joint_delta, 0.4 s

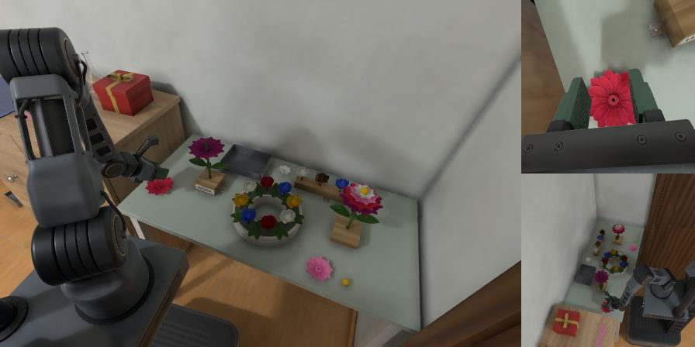R joints -35 35 131 -111 39 -18, 454 141 79, 67 -25 -70, -35 -94 0, 46. Torso joints 511. Camera -111 -340 720, 71 16 -69, 26 -96 5

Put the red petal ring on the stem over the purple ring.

R493527492481508529500
